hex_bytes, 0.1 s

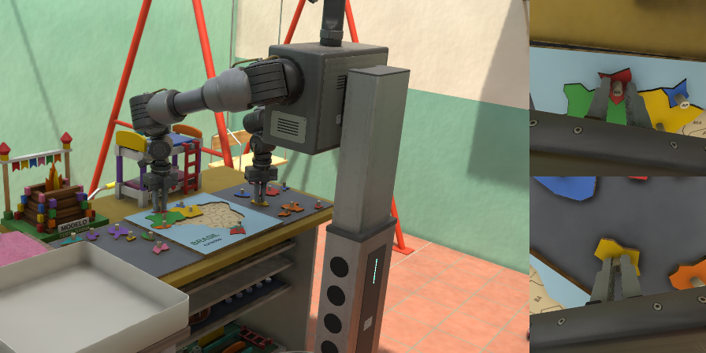R 32 764 2071, 0 100 0, 93 0 36, 10. L -303 759 1924, -1 100 0, 73 0 68, 21. Base. Camera 798, 2 31 95, 100 -7 0

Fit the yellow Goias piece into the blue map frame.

7FB7FE7798007FF7F1FFF7FD7FC78A800800800CFB800800800
